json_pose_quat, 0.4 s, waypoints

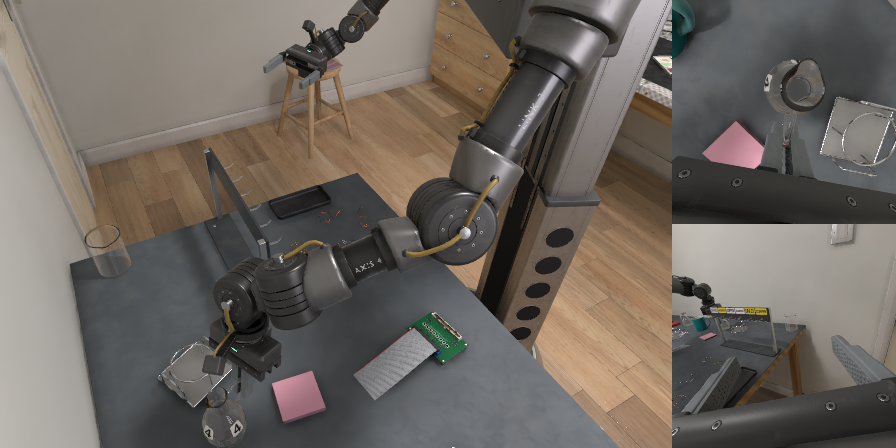R 503 -361 226, 59 80 -8, 80 -58 11, 110. L 556 459 70, 13 17 -98, 78 -62 0, 6. Base. Camera 425 897 816, -4 -75 -67, -100 5 0
{"right": {"position": [0.503, -0.361, 0.226], "rotation": [0.270, -0.636, -0.368, -0.622], "gripper": 0.110}, "left": {"position": [0.556, 0.459, 0.070], "rotation": [0.047, -0.895, -0.433, -0.094], "gripper": 0.006}, "base": [0.000, 0.000, 0.000]}

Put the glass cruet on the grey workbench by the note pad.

{"right": {"position": [0.503, -0.362, 0.227]}, "left": {"rotation": [0.048, -0.895, -0.433, -0.095], "gripper": 0.030}}
